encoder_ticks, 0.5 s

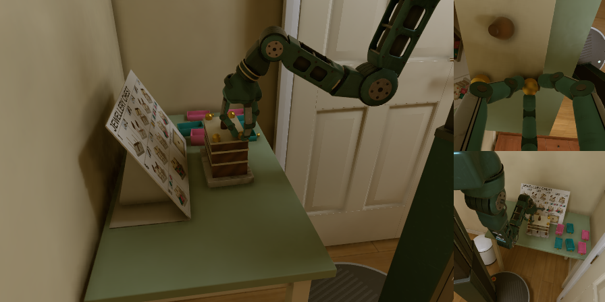R joints -57 7 112 -10 -80 -167, 305 320 953, 0 0 -100, -74 -68 0, 22, tips 0 -17 153, 20 11 152, -16 9 153. Torso joints 787. Base. Camera -321 776 1331, 73 -48 -49, -55 -83 -1
1394,2128,3323,1940,1135,151,22,0,-17,153,20,11,152,-16,9,153,787,0,0,2048

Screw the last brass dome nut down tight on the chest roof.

1316,2203,3223,1616,909,682,3,0,-9,149,10,6,148,-6,3,147,787,0,0,2048
